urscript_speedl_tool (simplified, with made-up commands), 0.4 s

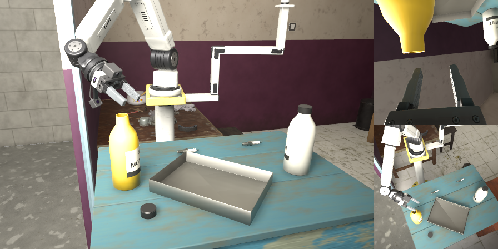R -140 178 676, 74 50 -44, 51 1 86, 40. Camera 405, 0 34 94, 100 -1 0

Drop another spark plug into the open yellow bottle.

speedl(in_tool([-0.016, 0.210, 0.099, -0.30, 0.26, -0.31]), a=5)
rq_move(104)
